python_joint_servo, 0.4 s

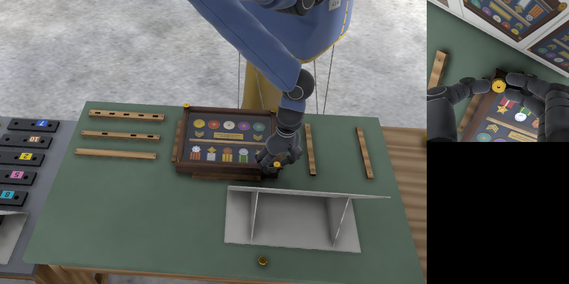R joints 16 120 -39 126 -57 12 -128, 392 -679 62, 0 1 -100, -45 -89 0, 24, tips 0 -24 158, 15 23 160, -15 22 160. Torso joints 631. Base. Camera 735 -1365 1094, -43 46 -78, 72 69 1
arm.servo_j([0.282, 2.090, -0.686, 2.201, -0.997, 0.203, -2.233])
arm.gripper.move(0.024)
arm.move_thumb(0.000, -0.024, 0.158)
arm.move_index(0.015, 0.023, 0.160)
arm.move_middle(-0.015, 0.022, 0.160)
torso.move(0.631)
base.move(0.000, 0.000, 0.000)

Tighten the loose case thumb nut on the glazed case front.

arm.servo_j([0.242, 2.121, -0.686, 2.205, -0.942, 0.213, -2.888])
arm.gripper.move(0.023)
arm.move_index(0.015, 0.022, 0.160)
arm.move_middle(-0.015, 0.021, 0.160)
